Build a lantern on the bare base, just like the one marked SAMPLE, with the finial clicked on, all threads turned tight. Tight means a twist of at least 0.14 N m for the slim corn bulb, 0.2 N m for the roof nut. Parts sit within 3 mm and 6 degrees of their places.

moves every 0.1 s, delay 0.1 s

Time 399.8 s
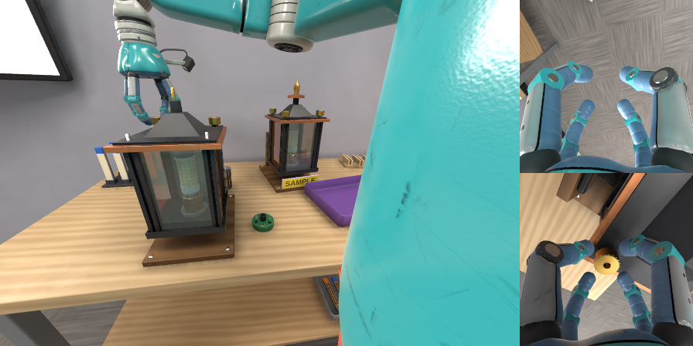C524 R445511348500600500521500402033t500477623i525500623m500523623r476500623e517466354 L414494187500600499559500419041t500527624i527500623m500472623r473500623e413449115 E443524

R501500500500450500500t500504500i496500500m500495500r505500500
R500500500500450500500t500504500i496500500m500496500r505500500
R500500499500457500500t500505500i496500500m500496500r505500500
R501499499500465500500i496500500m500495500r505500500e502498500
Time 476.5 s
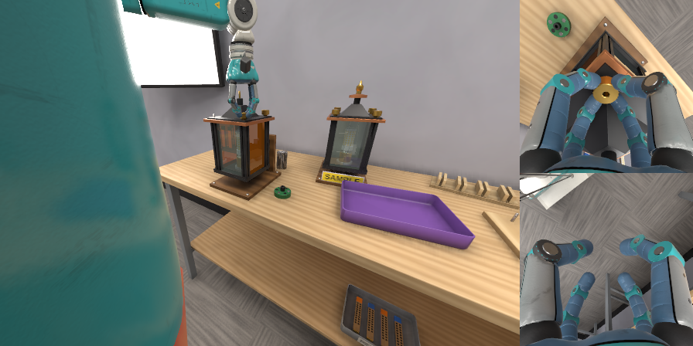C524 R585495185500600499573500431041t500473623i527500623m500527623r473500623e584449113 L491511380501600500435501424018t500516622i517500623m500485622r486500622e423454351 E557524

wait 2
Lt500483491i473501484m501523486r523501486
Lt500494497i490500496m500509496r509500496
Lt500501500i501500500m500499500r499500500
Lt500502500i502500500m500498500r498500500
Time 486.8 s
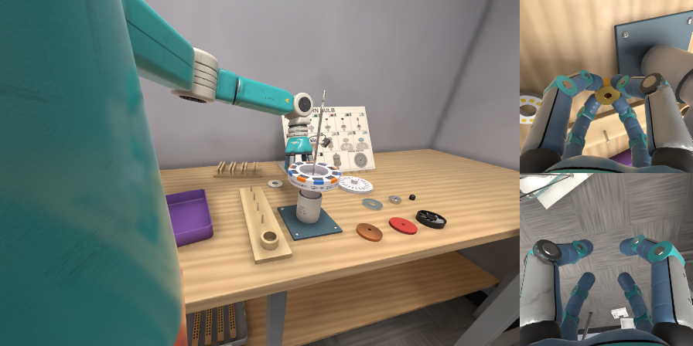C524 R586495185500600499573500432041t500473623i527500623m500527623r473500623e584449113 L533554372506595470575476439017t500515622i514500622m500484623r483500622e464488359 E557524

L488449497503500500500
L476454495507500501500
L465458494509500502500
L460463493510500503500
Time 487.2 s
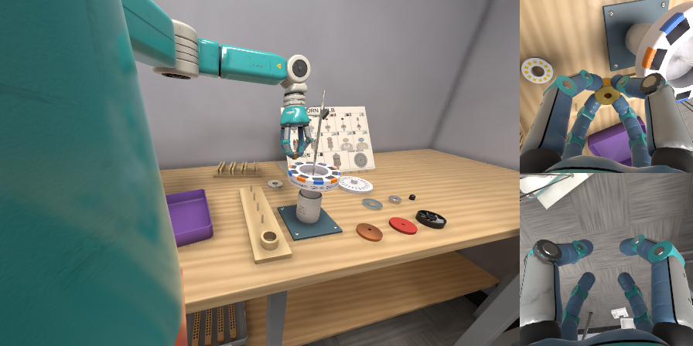C524 R586495185500600499573500432041t500473623i527500623m500527623r473500623e585449113 L521532370504598481576485436017t500515622i514500622m500484623r483500622e451475360 E557524

L458466493510500503500
L458465493511500503500
L458465492510500502500
L458466492508500502500
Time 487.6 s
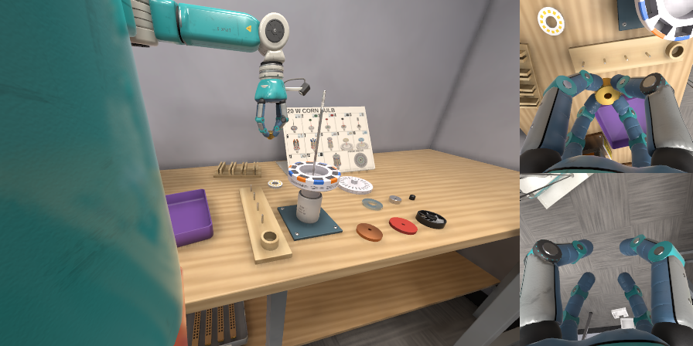C524 R586495185500600499573500432041t500473623i527500623m500527623r473500623e585449113 L503517368501600497576497435017t500515622i514500622m500484623r483500622e433460356 E557524

L458466493505500502500
L460468494
L466472495
L475479496
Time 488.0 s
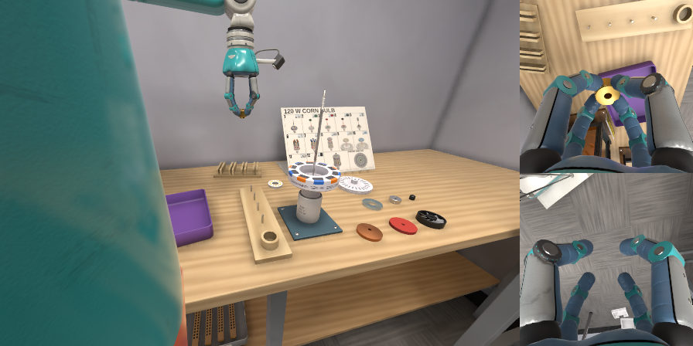C524 R586495185500600499573500432041t500473623i527500623m500527623r473500623e585449113 L488505366500600501576500435017t500515622i514500622m500484623r483500622e418447345 E557524

L487488498
L496495499
hold
hold
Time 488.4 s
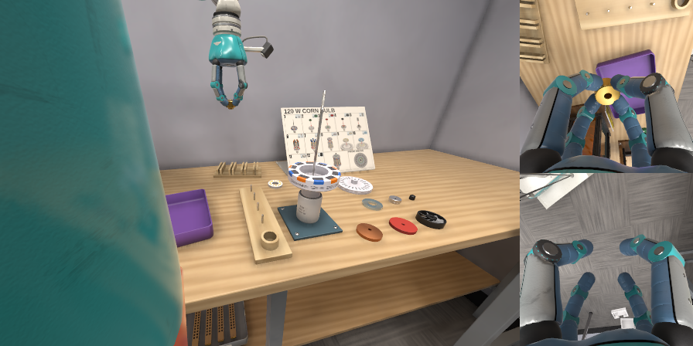C524 R586495185500600499573500432041t500473623i527500623m500527623r473500623e584449113 L484503365500600500576500435017t500515622i514500622m500484623r483500622e415445342 E557524

hold
B500500504
B499500511
B498500519
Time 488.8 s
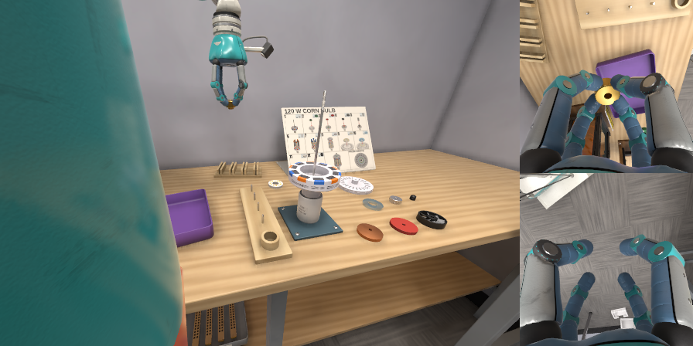C524 R586495185500600499573500432041t500473623i527500623m500527623r473500623e584449113 L484503366500600500576500435017t500515622i514500622m500484623r483500622e415445342 E557524

B497500526
L497498499 B496501533
B496502539
B495502546
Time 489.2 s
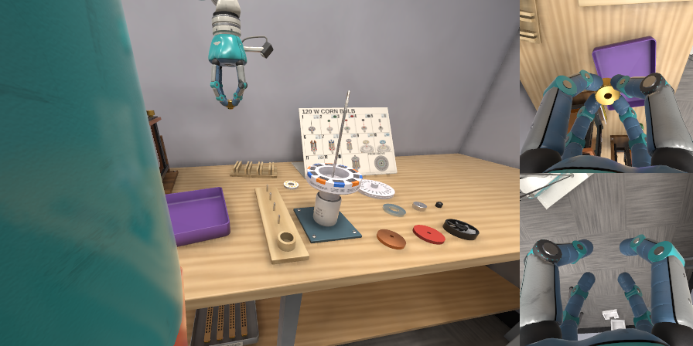C524 R586495185500600499573500432041t500473623i527500623m500527623r473500623e585449113 L484503366500600500576500435017t500515622i514500622m500484623r483500622e415445342 E557524

R500499500 L500499500 B495503554
B495505559
R500499501 L499499501 B494506564
Li460499461m499542460 B493507572
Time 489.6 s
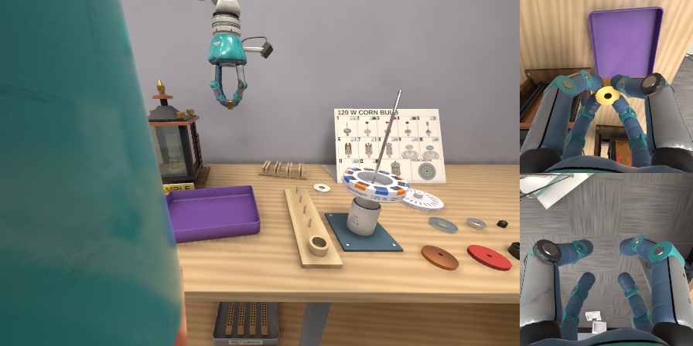C524 R586495185500600499573500432041t500473623i527500623m500527623r473500623e582449111 L484503366500600500576500435017t500515622i514500622m500484623r483500622e418444344 E557524

B493508579
B492510583
R500498501 L499499500 B491511588
B491512595
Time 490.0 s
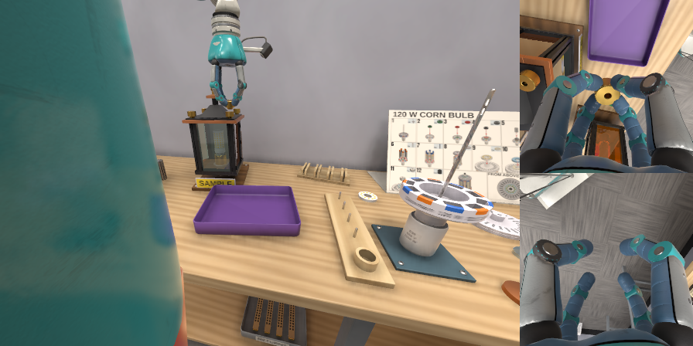C524 R586495185500600499573500432041t500473623i527500623m500527623r473500623e585449113 L484503366500600500576500435017t500515622i514500622m500485623r483500622e415444342 E557524

B492514599
B493516599
B493517596
B492519592
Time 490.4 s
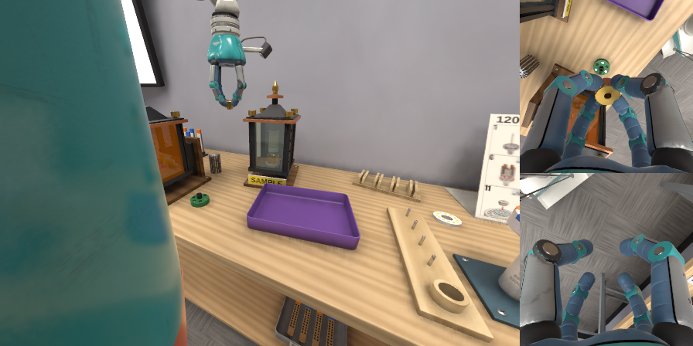C524 R586495186500600499573500432041t500473623i527500623m500527623r473500623e582449111 L484503366500600500576500435017t500515622i514500622m500485623r483500622e418444344 E557524

B491521588
B491523591
R499499501 B491525588
B491527583
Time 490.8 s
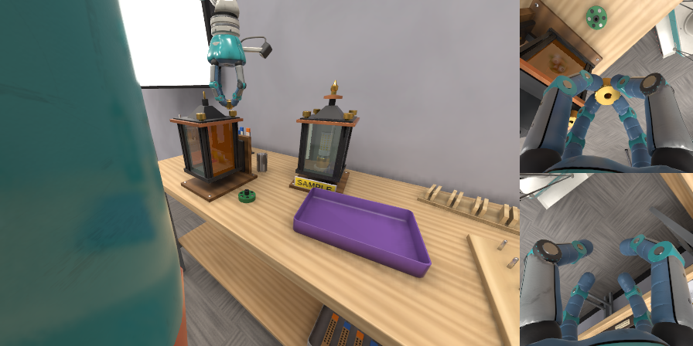C524 R586495186500600499573500432041t500473623i527500623m500527623r473500623e582449111 L484503366500600500576500435017t500515622i514500622m500485623r483500622e418444344 E557524

L500498499 B491529580
B492531571
B492533563
B492534556
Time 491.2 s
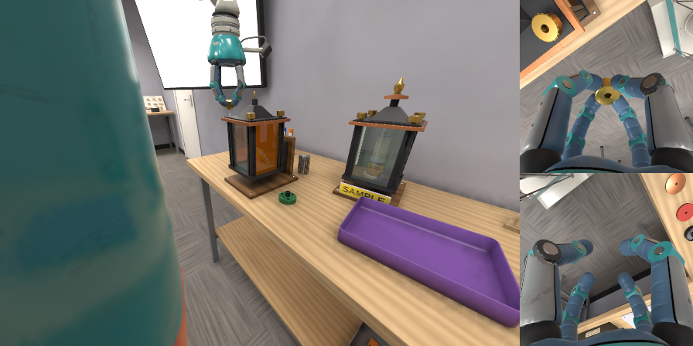C524 R586495186500600499573500432041t500473623i527500623m500527623r473500623e583449112 L484503366500600500576500435017t500515622i514500622m500485623r483500622e417444343 E557524

L501498499 B492536548
B492538543
R499499500 B493539537
R499499499 B495539536
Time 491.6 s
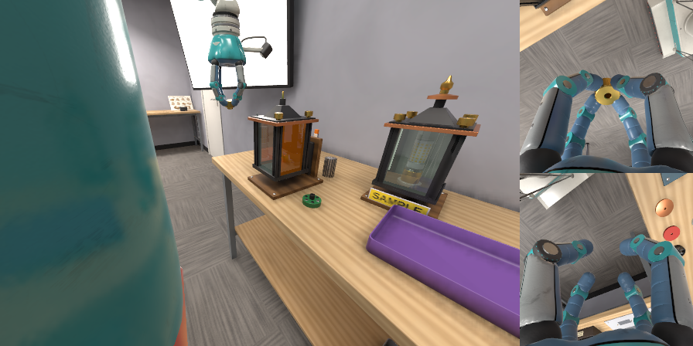C524 R585495185500600499573500432041t500473623i527500623m500527623r473500623e584449113 L484503366500600500576500435017t500515622i514500622m500485623r483500622e416444343 E557524

B496540527
Lt500471479i460499461m499542460r540499464 B498541515
R500499499 L501499499
R499499499
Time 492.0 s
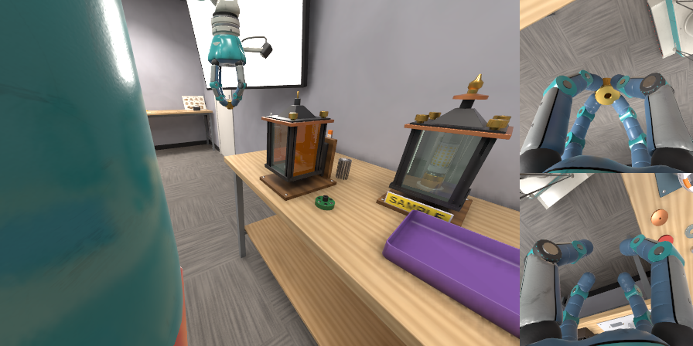C524 R585495185500600499573500432041t500473623i527500623m500527623r473500623e585449113 L484503366500600500576500435017t500515622i514500622m500485623r483500622e415444342 E557524

hold
L500498500
hold
Li460499461m499542460r540499464
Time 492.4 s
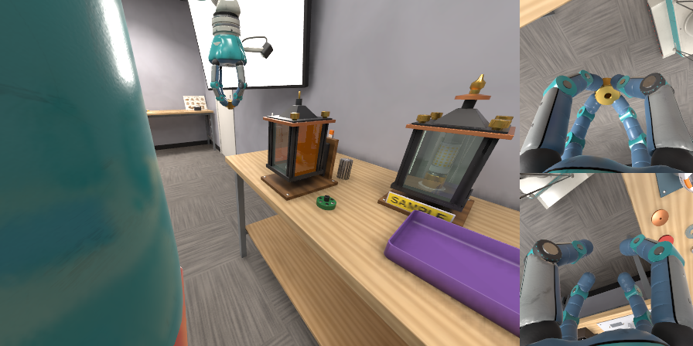C524 R585495185500600499573500432041t500473623i527500623m500527623r473500623e585449113 L484503366500600500576500435017t500515622i514500622m500485623r483500622e415445342 E557524

Li460499461m499542460r540499464
Li460499461m499542460r540499464
Li460499461m499542460r540499464
Li460499461m499542460r540499464 B500500500
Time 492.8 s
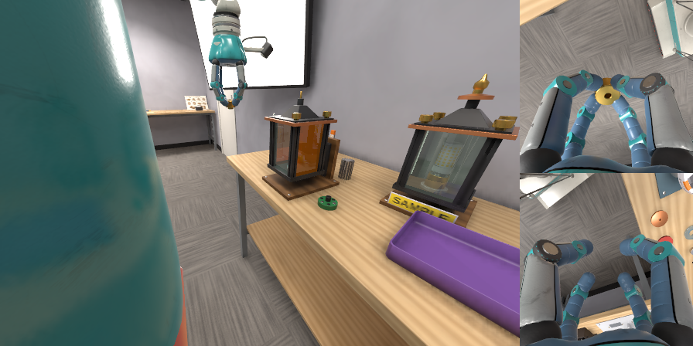C524 R585495185500600499573500432041t500473623i527500623m500527623r473500623e585449113 L484503366500600500576500435017t500515622i514500622m500485623r483500622e415445342 E557524

L503499504501492500500i460499461m499542460r540499464
L504498509502481499500i460499461m499542460r540499464
R500499497500501500500 L516499514502474498500i460499461m499542460r540499464
R501500497 L521499518503467498500i460499461m499542460r540499464
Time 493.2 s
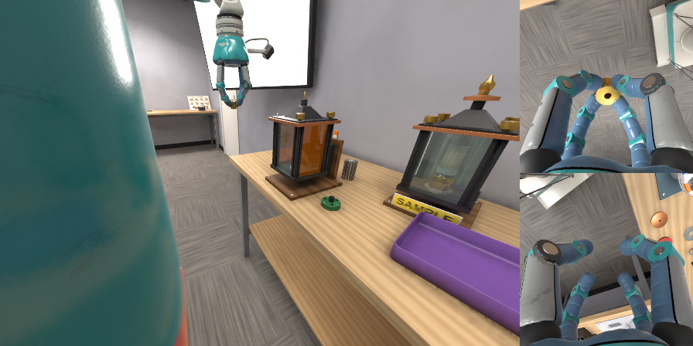C524 R585495184500600499572500431041t500473623i527500623m500527623r473500623e584449113 L489503371501600502592500462017t500515622i514500622m500485623r483500622e417447345 E557524

R498499499 L515499519503462498500i460499460m499542459r540499463
R497498501 L510498519503461497500i460499460m499542459r540499463
L510498519503461496500i460499461m499542460r540499464
R501499502500499500500 L513499519503461496500i460499461m499542460r540499464
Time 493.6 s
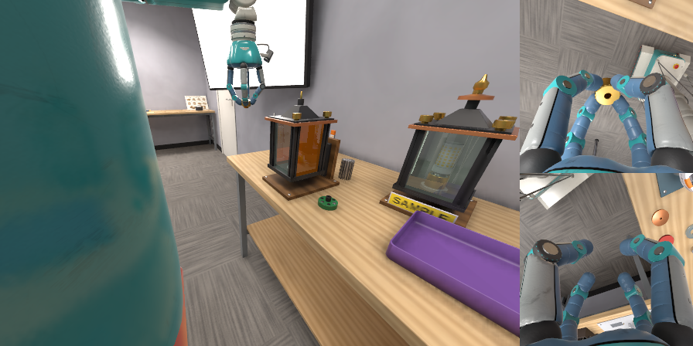C524 R585495185500600499572500431041t500473623i527500623m500527623r473500623e585449113 L494503378502600506599497513017t500515622i514500622m500485623r483500622e424453351 E557524

R501499501 L513499519503461496500i460499461m499542460r540499464
L513499519503461495500i460499460m499542459r540499464
L514499519503461494500i460499460m499542459r540499464
L515499519502461494500i460499460m499542459r540499464
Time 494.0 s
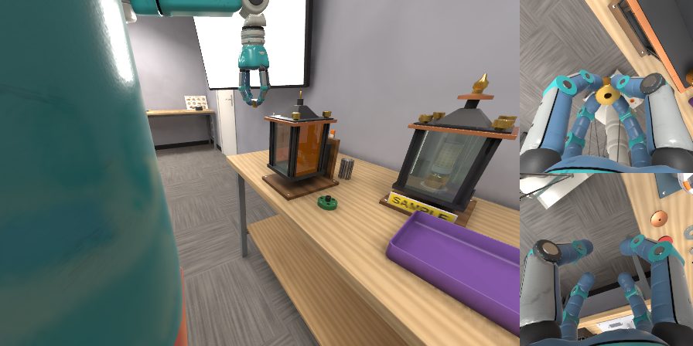C524 R585495185500600499573500432041t500473623i527500623m500527623r473500623e585449113 L502503388504599512569489572017t500515622i514500622m500485623r483500622e431457355 E557524

L515499519501462494500i460499460m499542459r540499464e518506507
L514499519501462494500i460499460m499542459r540499464
L514498519501461494500i460499460m499542459r540499464
L515499520499461494500i460499460m499542459r540499464
